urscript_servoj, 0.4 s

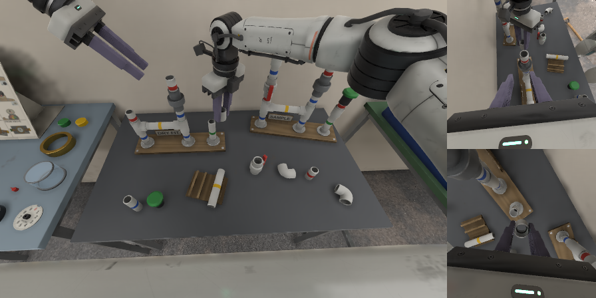R joints 96 3 -106 53 -76 77 3, 583 -14 162, 4 6 -100, 71 -71 -1, 33. L joints 104 37 -101 50 -43 87 -77, 600 210 324, 1 -62 -79, -100 -1 0, 41. Torso joints 361. Base. Head -2 54. Camera 143 -4 570, 58 -2 -81, -4 -100 0
servoj([1.6693, 0.0490, -1.8437, 0.9245, -1.3230, 1.3479, 0.0564]) # right
rq_move(190) # right
servoj([1.8141, 0.6467, -1.7552, 0.8648, -0.7514, 1.5148, -1.3410]) # left
rq_move(173) # left
set_torso([0.361])
set_base([0.000, 0.000, 0.0000])
set_head([-0.0387, 0.9495])

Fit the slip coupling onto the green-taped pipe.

servoj([1.6323, -0.0838, -1.8420, 0.7667, -1.3276, 1.3560, 0.0373]) # right
rq_move(252) # right
servoj([1.8142, 0.6465, -1.7551, 0.8634, -0.7513, 1.5160, -1.3418]) # left
set_base([0.000, 0.000, 0.0002])
